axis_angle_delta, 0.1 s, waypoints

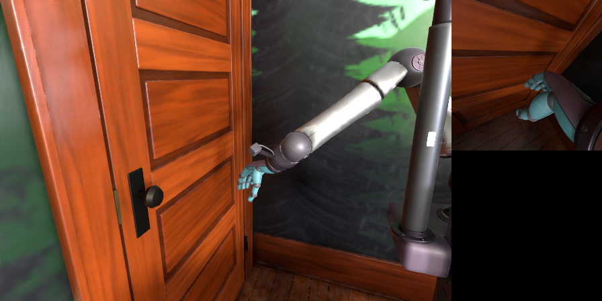R -36 613 806, -14 32 -94, 70 70 13, 59, tips 15 15 126, 21 87 126, 4 91 125, -13 95 122, -27 97 106. Camera -738 365 1158, 88 39 -27, 40 -92 -3

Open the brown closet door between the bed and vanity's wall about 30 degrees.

position: -4.1 2.5 2.3; rotation: 0.33 -0.09 0.94 23.4; gripper: 8.1; thumb: 0.0 -1.7 -0.1; index: 0.0 0.8 -0.1; middle: 0.0 0.4 0.1; ring: 0.0 0.0 0.0; little: 0.0 0.0 0.0
